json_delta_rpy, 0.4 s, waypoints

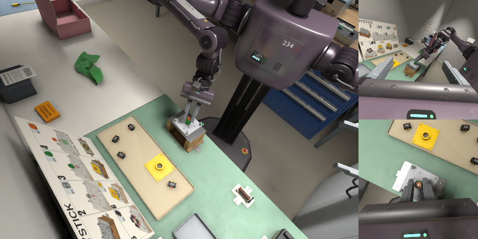R 459 -123 128, 44 12 -89, 25 -97 0, 19. L 432 287 344, 20 -98 -7, -94 -21 28, 110. Base. Camera 927 40 756, -55 -24 -80, -56 81 15

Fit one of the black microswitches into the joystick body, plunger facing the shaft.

{"right": {"position": {"x": 40.4, "y": 17.7, "z": 3.6}, "rotation": {"roll": 0.0, "pitch": -0.4, "yaw": 1.0}}, "left": {"position": {"x": -0.5, "y": -0.1, "z": 0.1}, "rotation": {"roll": 0.1, "pitch": -0.1, "yaw": 0.0}}, "base": {"forward": 0.1, "left": 0.1, "turn_left": 0.0}}
